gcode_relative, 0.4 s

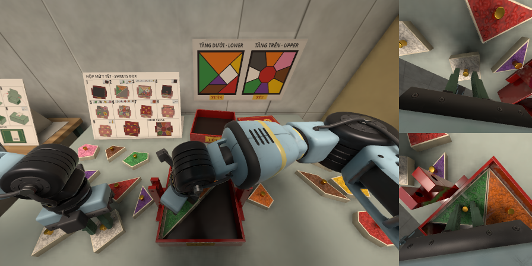R 389 64 47, 14 25 -96, 87 -49 0, 22. L 317 254 47, -15 -5 -99, 32 -95 0, 28. Base. Head 0 41. Camera 219 0 452, 75 0 -66, 0 -100 0

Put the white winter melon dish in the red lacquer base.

T2 G91 G1 X0.0 Y-0.2 Z-4.8 A0.0 B0.2 C0.0 S24.8
